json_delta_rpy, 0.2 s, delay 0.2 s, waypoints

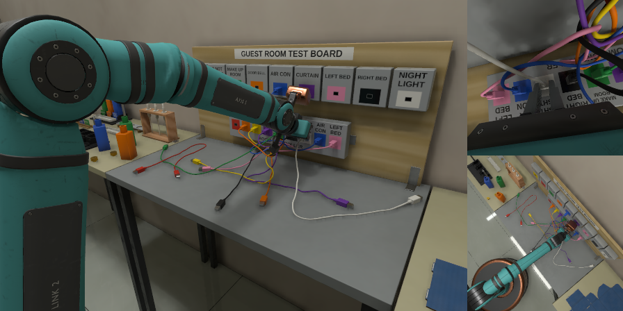R 875 266 113, 78 27 -56, -33 94 0, 16. Camera 207 -393 446, 47 79 -39, 85 -53 -5

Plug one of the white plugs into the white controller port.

{"arm": {"position": {"x": -0.2, "y": -0.1, "z": 0.2}, "rotation": {"roll": -0.1, "pitch": 0.3, "yaw": -0.2}, "grip": 0.27}}
